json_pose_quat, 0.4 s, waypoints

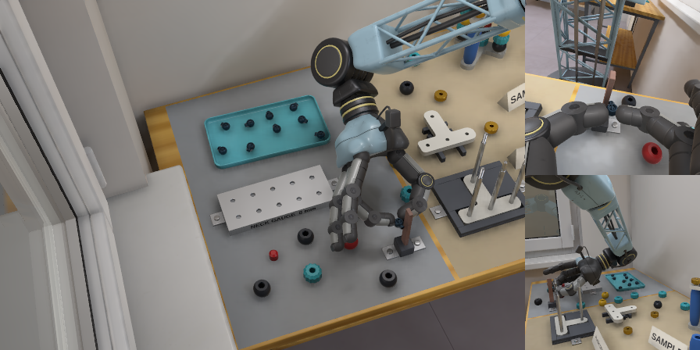R 500 206 843, -92 -7 -38, -14 98 16, 7, tips 0 -17 158, 30 95 176, 0 14 161, -30 95 176. Base. Camera -47 462 1715, 62 -6 -78, -19 -98 -8
{"arm": {"position": [0.500, 0.206, 0.843], "rotation": [0.556, 0.101, -0.825, -0.028], "gripper": 0.007, "thumb": [0.000, -0.017, 0.158], "index": [0.030, 0.095, 0.176], "middle": [0.000, 0.014, 0.161], "ring": [-0.030, 0.095, 0.176]}, "base": [0.000, 0.000, 0.000]}

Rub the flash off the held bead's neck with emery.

{"arm": {"position": [0.501, 0.208, 0.836], "rotation": [0.550, 0.102, -0.829, -0.023], "gripper": 0.000, "thumb": [0.000, -0.008, 0.153], "middle": [0.000, -0.003, 0.151]}}
